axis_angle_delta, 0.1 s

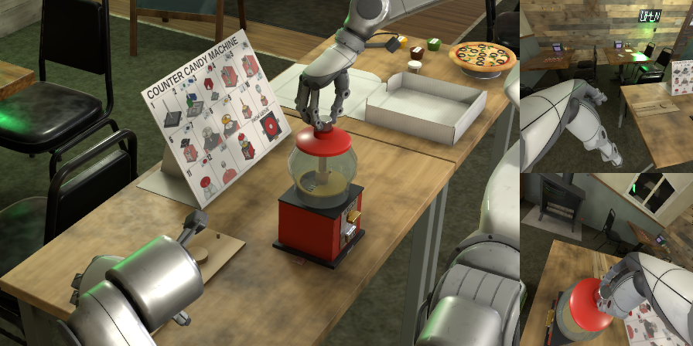R 543 -241 300, -3 4 -100, 49 87 2, 20, tips 16 32 134, 26 69 136, 6 68 135, -12 63 131. L 442 449 392, 8 -54 -84, -99 -14 0, 104, tips 9 10 133, 25 -112 135, 6 -113 135, -11 -113 131. Base. Camera -109 1046 1092, 45 -72 -54, -85 -53 0

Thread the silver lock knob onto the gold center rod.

right position: -0.1 0.0 -0.2; rotation: 0.03 -0.06 -1.00 14.6; gripper: 0.5; thumb: -0.2 1.7 -0.5; index: -0.3 -1.2 -0.4; middle: 0.0 -0.5 -0.2; ring: 0.0 0.0 0.0
left position: 0.1 0.0 0.0; rotation: 0.66 -0.49 0.57 0.1; thumb: 0.0 0.0 0.0; middle: 0.0 0.0 0.0
base: 0.0 0.0 0.0
